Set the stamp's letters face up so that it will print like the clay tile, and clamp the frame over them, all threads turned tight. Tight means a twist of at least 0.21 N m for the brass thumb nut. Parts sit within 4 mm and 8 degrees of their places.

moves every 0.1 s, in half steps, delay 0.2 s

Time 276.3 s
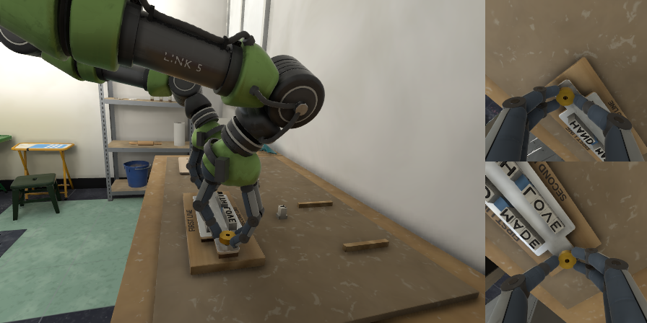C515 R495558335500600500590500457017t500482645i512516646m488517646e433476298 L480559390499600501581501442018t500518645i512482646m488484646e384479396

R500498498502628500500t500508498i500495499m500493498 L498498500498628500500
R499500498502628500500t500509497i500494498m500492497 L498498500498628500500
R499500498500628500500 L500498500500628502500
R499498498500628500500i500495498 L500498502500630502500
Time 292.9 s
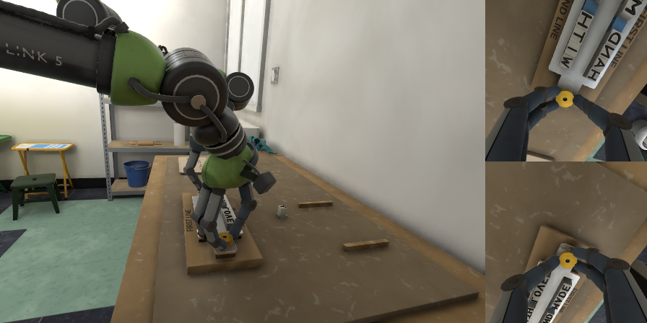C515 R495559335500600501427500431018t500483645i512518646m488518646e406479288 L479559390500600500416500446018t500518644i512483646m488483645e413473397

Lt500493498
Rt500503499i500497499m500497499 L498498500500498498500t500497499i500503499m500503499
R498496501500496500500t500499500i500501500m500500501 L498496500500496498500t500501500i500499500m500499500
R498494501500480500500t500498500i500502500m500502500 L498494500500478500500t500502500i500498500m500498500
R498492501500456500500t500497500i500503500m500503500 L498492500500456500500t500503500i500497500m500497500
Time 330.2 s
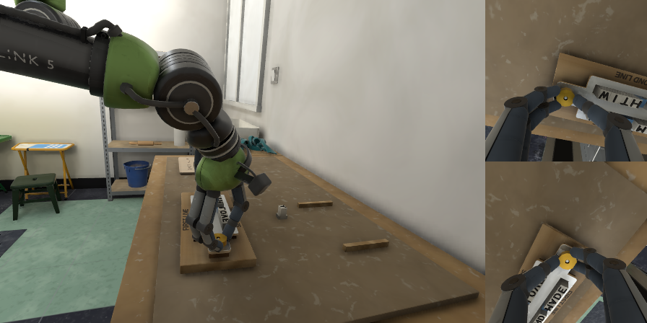C515 R492560335499600500434500425015t500483644i512514646m488516646e405479288 L479560390500600502538502408015t500518644i512483646m488487645e390479397

L498498500500562500500
L498496500500546500500
hold
hold
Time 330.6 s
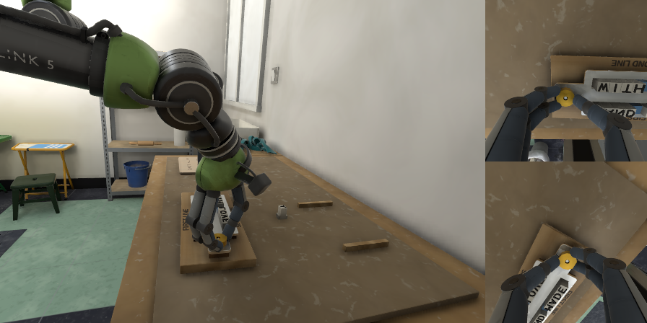C515 R492560335499600500434500425015t500483644i512514646m488516646e405479288 L478560390501600502508502400015t500518644i512484646m488487645e395478398

Li500527487m500520491
hold
hold
hold
hold
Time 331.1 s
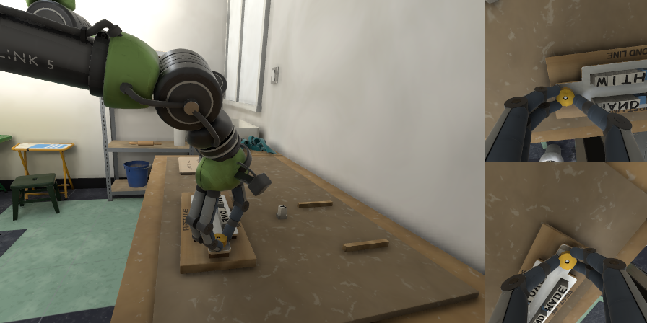C515 R492560335499600500434500425015t500483644i512514646m488516646e405479288 L478560390501600502501502400015t500518644i512484646m488488645e396478398

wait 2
L500496500500522500500
L500496500500544500500
L500496500500560500500
Ri500479491m500474487 L498496500500562502500
L498496500500546502500
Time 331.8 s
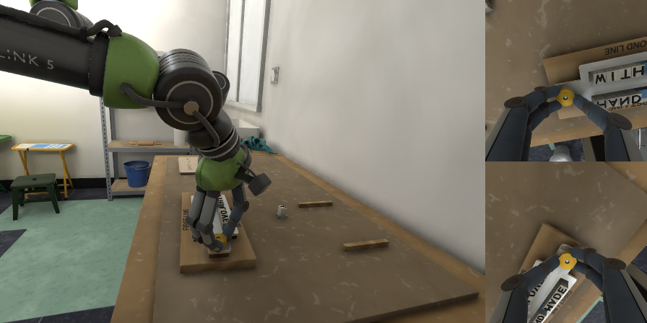C515 R492560335499600500434500425015t500483644i512514646m488516646e405479288 L479560390501600502483502401015t500518644i512484646m488488645e399477398

hold
L499496498500512500500
hold
hold
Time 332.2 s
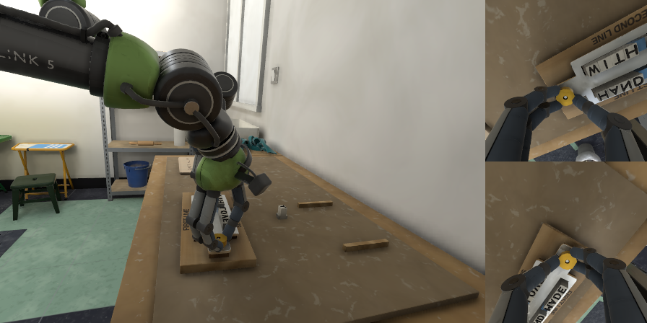C515 R492560335499600500434500425015t500483644i512514646m488516646e405479288 L479560390501600501465501406015t500518644i512483646m488488645e403476398

Li500528485m500518491
L498496500500514500500
L498496500500534500500
L498496500500552500500
L498496500500564500500
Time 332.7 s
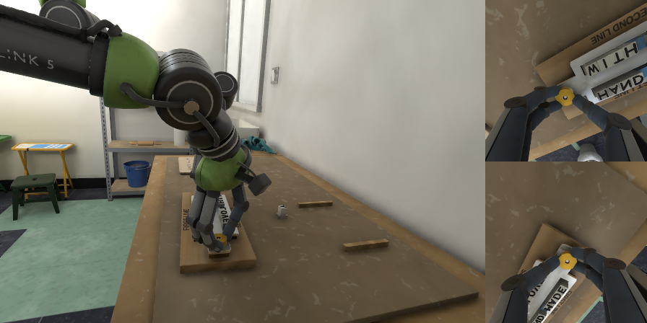C515 R492560335499600500434500425015t500483644i512514646m488516646e405479288 L479560390501600501461501408015t500518644i512483646m488488645e404476398

L500494498500556500500t500473487i500531485m500515493
Li500532484m500512495
Lt500476488i500534483m500510495
L499496496500506500500
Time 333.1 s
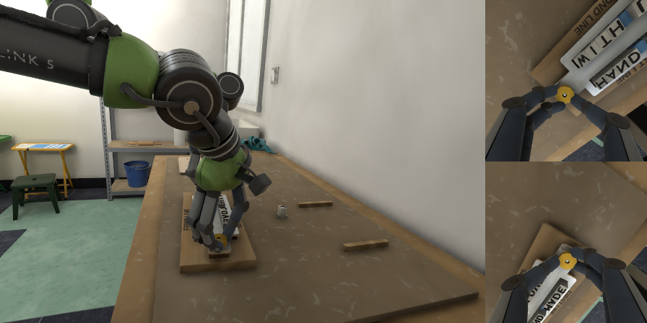C515 R492560335499600500434499425015t500483644i512514646m488516646e405479288 L478560391502600501434502424010t500514644i512480646m488494643e408475398

Li500535482m500507497
hold
Li500536481m500504498
L499498498500500500500
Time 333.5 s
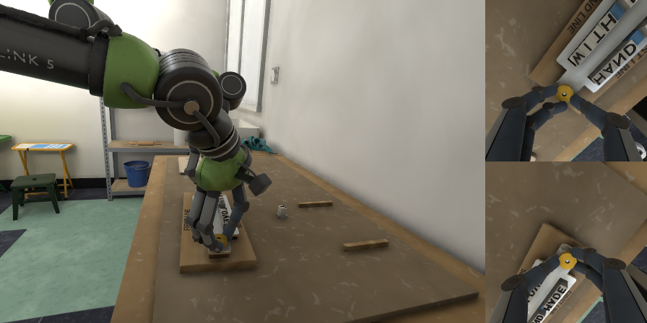C515 R492560335499600500434499425015t500483644i512514646m488516646e405479288 L478559391501600501431502427008t500514643i512479647m488496642e408475398

R496502499 Lt500483492i500528487m500503499
Lt500495498i500511497m500501500
Lt500504502i500499500m500498501
Lt500506502i500498500m500496501
Lt500507502i500497500m500495501
Lt500509502i500496500m500493501
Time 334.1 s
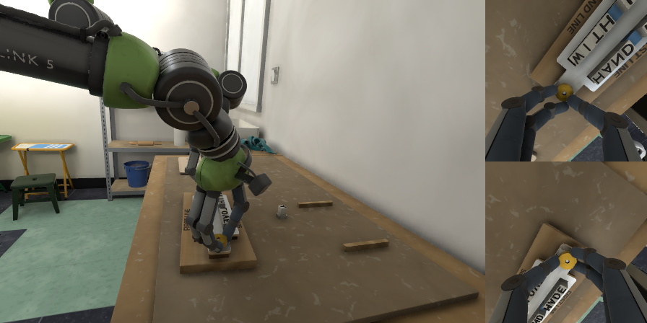C515 R492560335499600500434499425015t500483644i512514646m488516646e405479288 L478559391501600501431501427005t500510642i512478647m488497642e408475398

L500502500t500515502i500492499m500478503
R497502497500498500500 Lt500511502i500494499m500472505
Li500498499m500471504
Li500502500m500488502
